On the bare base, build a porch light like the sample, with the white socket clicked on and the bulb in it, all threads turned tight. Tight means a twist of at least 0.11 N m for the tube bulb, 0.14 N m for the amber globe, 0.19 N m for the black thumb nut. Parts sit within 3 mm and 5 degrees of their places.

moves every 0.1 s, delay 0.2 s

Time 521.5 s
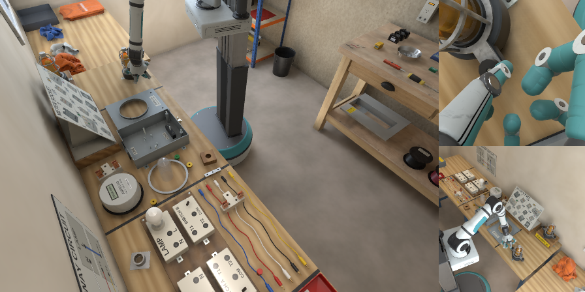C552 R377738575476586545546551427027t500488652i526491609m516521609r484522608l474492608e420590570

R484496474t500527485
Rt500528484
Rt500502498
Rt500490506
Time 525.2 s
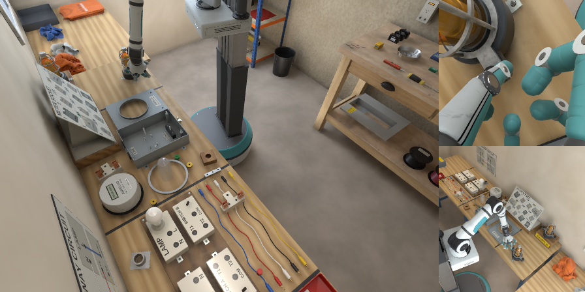C552 R376738577474586544547551428027t500489651i526491609m516521609r484522608l474492608e420589572

R484497475
R483497475t500519490
Rt500520489
Rt500523487
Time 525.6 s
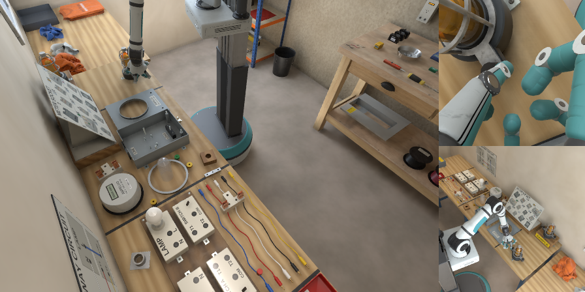C552 R376738576475586545547551428028t500488652i526491609m516521609r484522608l474492608e420590571

R482496478t500524486
Rt500525485
Rt500527484
R484496476t500528483
R485496474t500529482
R486496473t500531481
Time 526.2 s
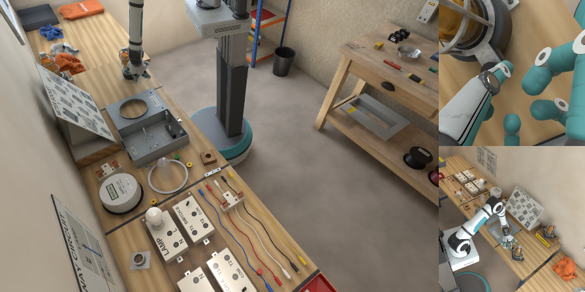C552 R376738576475586545546551428027t500489651i526491609m516521609r484522608l474492608e420590571

R487496472t500532480
Rt500534478
Rt500537476
Rt500538475
